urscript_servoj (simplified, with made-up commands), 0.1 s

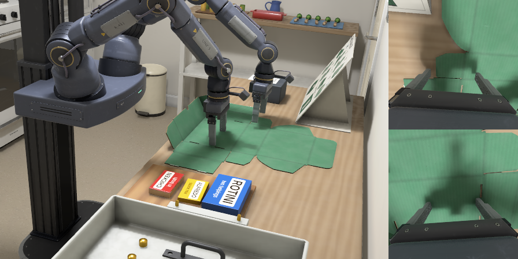R joints -11 60 9 91 -47 41 56, 499 -41 15, 7 0 -100, -2 -100 0, 110. L joints -21 68 -36 68 21 53 -11, 597 153 32, -1 -6 -100, -5 -100 6, 110. Torso joints 535. Base. Camera 824 -1417 644, -26 88 -40, 95 31 6
right: servoj([-0.1934, 1.0434, 0.1651, 1.5950, -0.8179, 0.7195, 0.9724])
right: rq_move(1)
left: servoj([-0.3671, 1.1784, -0.6356, 1.1838, 0.3627, 0.9334, -0.1928])
left: rq_move(1)
set_torso([0.535])
set_base([0.000, 0.000, 0.0000])

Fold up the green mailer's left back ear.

right: servoj([-0.2092, 1.0674, 0.1439, 1.5905, -0.8355, 0.7126, 0.9903])
right: rq_move(0)
left: servoj([-0.3621, 1.1946, -0.6360, 1.1731, 0.3720, 0.9208, -0.1705])
